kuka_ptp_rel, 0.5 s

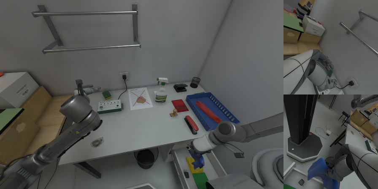R joints 69 94 -137 122 -54 9 83, 268 -374 825, -2 -19 -98, 11 98 -19, 1, tips 16 36 135, 25 51 134, 6 54 136, -11 52 131. L joints 31 33 -42 132 -11 -96 147, 628 153 1107, 78 -51 -36, -46 -86 21, 34, tips 14 -25 134, 25 -75 135, 6 -76 135, -11 -77 131. Torso joints 772. Base. Head -11 43. Camera 136 -18 1476, 72 -14 -68, -20 -98 0

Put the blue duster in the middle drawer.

R: PTP_REL {A1 -21.60, A2 3.82, A3 17.50, A4 -6.20, A5 1.43, A6 2.91, A7 -9.94}
R: GRIP(0.0)
L: PTP_REL {A1 -0.04, A2 0.02, A3 0.02, A4 -0.07, A5 0.02, A6 0.10, A7 0.02}
L: GRIP(34.3)
